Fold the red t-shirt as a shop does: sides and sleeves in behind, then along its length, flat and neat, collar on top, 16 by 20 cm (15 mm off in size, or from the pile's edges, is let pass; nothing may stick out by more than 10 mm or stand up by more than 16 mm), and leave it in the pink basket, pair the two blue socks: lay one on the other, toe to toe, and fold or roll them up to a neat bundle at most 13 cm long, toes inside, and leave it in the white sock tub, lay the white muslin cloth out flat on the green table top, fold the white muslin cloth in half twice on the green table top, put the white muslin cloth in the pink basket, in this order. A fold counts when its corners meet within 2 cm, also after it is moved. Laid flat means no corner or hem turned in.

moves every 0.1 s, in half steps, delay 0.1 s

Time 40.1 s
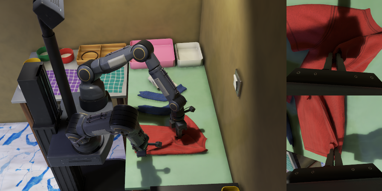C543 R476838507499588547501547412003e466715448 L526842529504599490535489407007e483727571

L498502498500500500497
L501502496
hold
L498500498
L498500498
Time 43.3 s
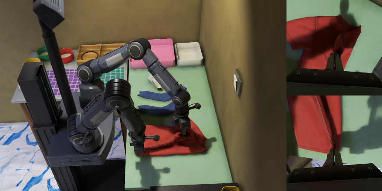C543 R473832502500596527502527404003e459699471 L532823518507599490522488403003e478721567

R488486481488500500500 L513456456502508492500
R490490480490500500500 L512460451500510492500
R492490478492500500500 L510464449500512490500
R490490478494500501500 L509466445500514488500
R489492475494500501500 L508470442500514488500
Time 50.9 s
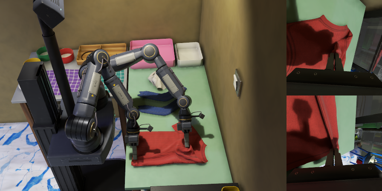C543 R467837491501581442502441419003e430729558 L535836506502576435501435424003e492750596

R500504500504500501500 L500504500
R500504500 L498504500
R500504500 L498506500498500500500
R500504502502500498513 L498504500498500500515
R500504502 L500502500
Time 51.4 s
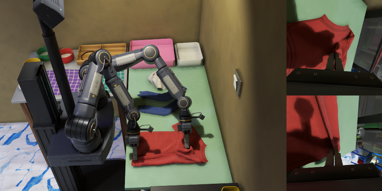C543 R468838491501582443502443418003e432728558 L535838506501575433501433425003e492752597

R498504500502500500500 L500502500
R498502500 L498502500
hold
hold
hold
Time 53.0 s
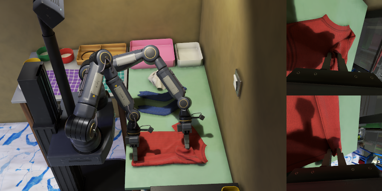C543 R468839493501584446502446416016e433725556 L535839509501575433501433425018e492752599

R503482546531500500515 L497478555510500500512
R506464540536500501500 L498462559520500500500
R514446533538500502504 L495452556526502501504
R516438522531498500500 L491444553533504501500
R518440512522496501503 L487442552537504499503
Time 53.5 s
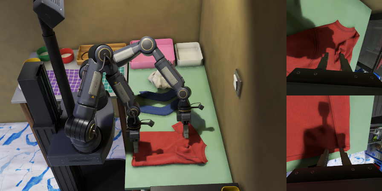C543 R470830503500596473502473404034e436703535 L534831523501583445501445417034e487736601

R521438506518494502500 L486438550539506500500
R522438502518494502504 L484438550539506500504e468432469
R523436499516494501500 L484436548537506499500
R522434494516496501503e474464436 L482432549537506497500
R522434490516496499500e474468436 L482432545537506497500
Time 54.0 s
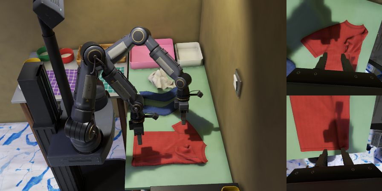C543 R476814504500599489507489401044e430690516 L531815536499597475497475403041e477717593

R521440486515496499500 L484438538533504499504
R517450485512496500500 L488448530526504501500
R513462486508496502500 L489460522520502500500
R506480491504498501500 L491478513512502500500
hold
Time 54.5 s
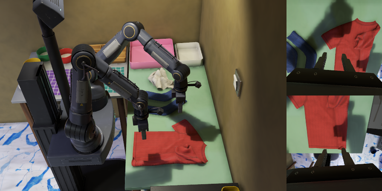C543 R480801501500600500511500401044e426686504 L528801545500600499493499400045e471709588

hold
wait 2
R498498502
hold
R498498502
hold
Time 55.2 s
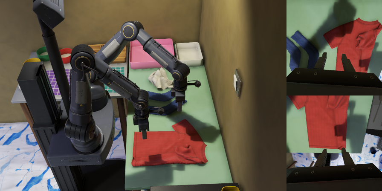C543 R481801501500600500511500401044e426686504 L528801545500600500493500400045e471709588

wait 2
R492504519 L501506504498494500500
R486512540498502500500 L502516511498486500497
R477520561496504499500 L504530519496478497500
R473530574496506499496 L506538522495472497500
R471540580496506499500 L506548522495466497500
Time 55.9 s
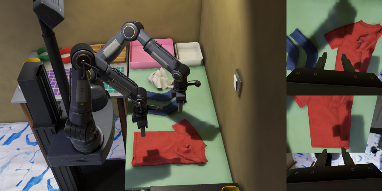C543 R478804510500600498509498400044e424688512 L529806547501600498504498400042e472710589

R472548576496506501494e498532577 L506554520495464497496
R473554572496506501500e502538580 L507558518495464497500
R475560564496506499500 L505560515492466498500
R479566555496506499500 L506564511494468499500
R480570547496506499500 L506566509496470499500
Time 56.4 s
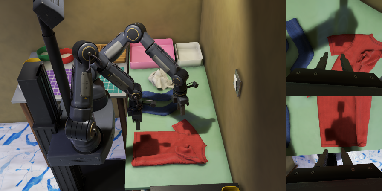C543 R471818529500600494503494400038e425697532 L530821552504600493535492407038e477715590

R484574540496506499500 L505568505496476499500
R486574530496504499500 L504564503496480499500
R490564520498504500500 L502552502498486500500
R493550513 L500540500498490498500
R497526505500500500500 L500520500
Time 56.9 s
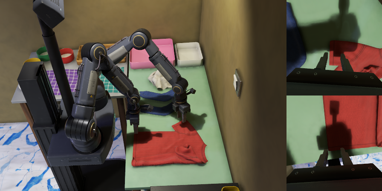C543 R468836537500599490498490401038e431710544 L532837553505599491552490415038e482723587

L498506500500498500500
R496498499500500500500
hold
hold
hold
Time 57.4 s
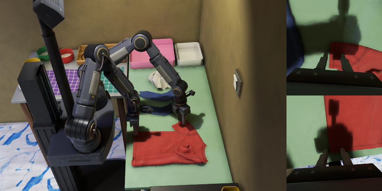C543 R468839538500599490498490401038e432710545 L532839554506599491553489416038e482724587

R500498498
R501498496
hold
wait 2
R498506502 L496506499
R498514502 L496514501
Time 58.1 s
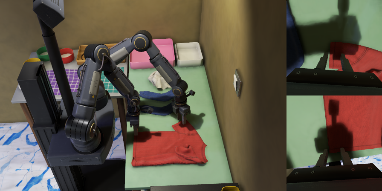C543 R468839538500599490499490401038e432711545 L532839553506599491553489416038e482724587

R498518502 L495518503
R498516502 L495516503
R498510502
R498504500 L496502499
hold
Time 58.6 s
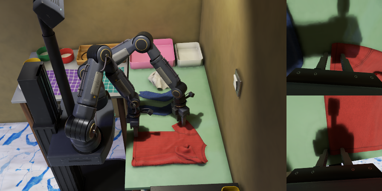C543 R468842538500599490498490401038e435713546 L531842554506599491553489416038e483725587

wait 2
R498500498 L498500498
R498502498 L498504498
R498504500
R498504500 L500504500
hold
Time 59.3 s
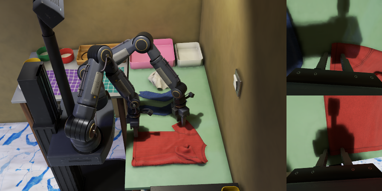C543 R468843538500599490498490401037e435713546 L531843554506599491553489416038e484726587

hold
hold
R498504498500500500495 L500504498500500498495
R499502496
R499502496498500500491 L501502496500500500491
R499502494 L503502495498500500500
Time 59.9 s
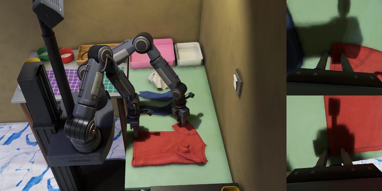C543 R468843538500600490499490400038e436713545 L531843554505600492553490416036e484726586

R498502491498500500487 L504500493498500498495
R498500491500500500500 L504502493
R498500491500500500494 L501502494498500500494
R500502492 L502500492498500500500
R499502494500500500496 L501500494500500500496
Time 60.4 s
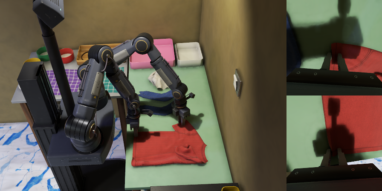C543 R467843537500599490499490401019e436713545 L532843553505599491553490416019e484727586

R499500494 L501502494
R497500493500500500496 L501502496500500498495
R497502493 L501502494
R499502496500500500497 L501502494500500500497
R499502496 L501502494
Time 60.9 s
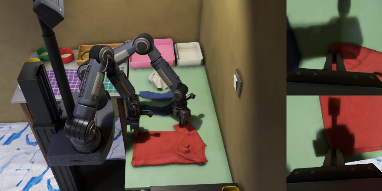C543 R468843535500599490498490401008e437713544 L533843552506599491553490416007e484727584

R499502496500500500497 L501502496500500500497
R499500494 L499502496
R499502494 L499504496
R497502493 L499502496
L499502496
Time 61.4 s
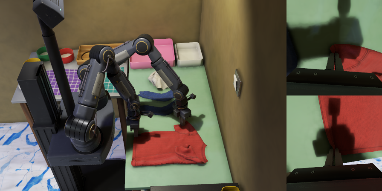C543 R468843534500599489499489401004e438712544 L533843551506599491553490416003e484727584

R498502498500500500490
hold
L498504498
hold
hold
L496502499
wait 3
R498498498 L496492497500504498500
R498494498502500498500 L497480493501510494500
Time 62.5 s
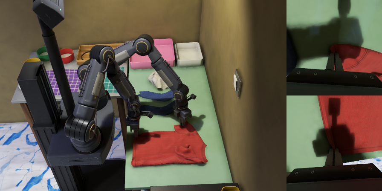C543 R468843534499599489499489401004e438712544 L534843551506599491553489416003e484727584

R499490496 L498466489500516490500
R497486495 L499456485500520488500
R497482493502500498500 L498452481501522486500
R500482492 L499452477503524484500
R500482490504500499500 L500454471506524483500
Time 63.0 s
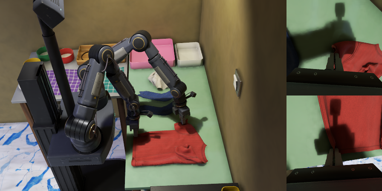C543 R467840533501600491498491400004e437709541 L533834547515598490537485408003e479719583

R499484487506500501500 L499456467510522484500
R499484485508500500500 L498460459511522484500
R499486484508500500500 L499464455511522484490
R498488481510500500500 L500470451513520484500
R498490481514500503500 L500476451515518485500
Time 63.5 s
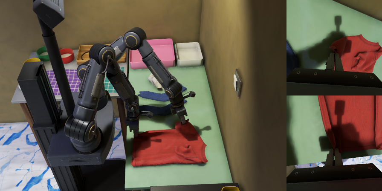C543 R468836529501600497498497400004e442703531 L534824538527596494516490402002e473712573

R498492479520500504500 L499484447519516488500
R498492479521500506500 L499488447520512490500
R498494479523498507500 L499492447522510492500
R496496479525498507500 L499494445524510493500
R499500477527498506500 L499502445526508495500
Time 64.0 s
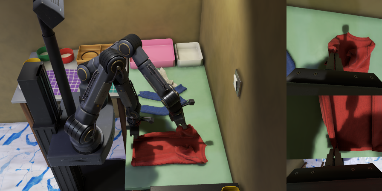C543 R467834524496599514499514401004e459700505 L534820524536593507504506400002e468713555

R499500477528498504500 L499508445527504495500
R498502479530500504500 L499514447527502497500
R498502479529500506500 L499516447527502497500
R500504480529498506500 L498520449527500497500
R500504482528498504500 L497522454527500497500
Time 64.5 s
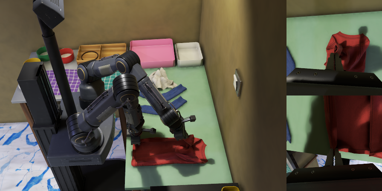C543 R468835518491592538499539408004e469708469 L534823510539588528501530405002e466727536

R497506483528498502500 L498528459527500497500
R499508485528500502500 L499530463527502497500
R499510485528500502500 L499536467527500499500
R500510488526500503500 L498536471524500501500
R498508491520498502500 L498530479518500500500
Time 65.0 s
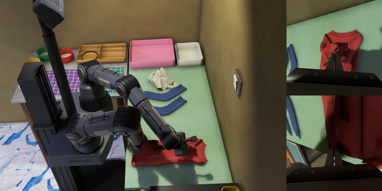C543 R468837514489579560499560420003e469722443 L534831499539578548502552415002e464753523

R499506496514498501500 L499522485513500499500
R496504497 L497512493508500500500
hold
hold
hold
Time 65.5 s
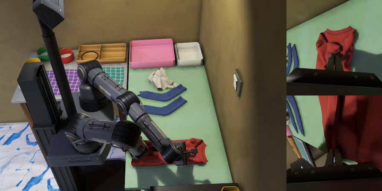C543 R468838513488574566499567426003e468725439 L534836496539574555501559419002e463765521

hold
hold
L497496504
R499500504 L497496505
hold
hold
